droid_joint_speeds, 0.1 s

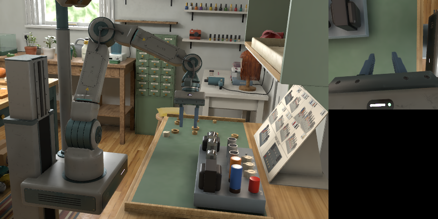R joints -91 19 -82 111 -1 68 96, 437 74 99, 3 -34 -94, -100 -7 -1, 40. Torso joints 363. Base. Camera 545 -1118 496, -16 95 -28, 98 17 4

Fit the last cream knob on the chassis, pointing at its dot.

[-0.34, 0.45, -0.27, 0.14, 0.80, 0.56, 1.46, 0.63, 0.000, 0.000, 0.000, 0.00]
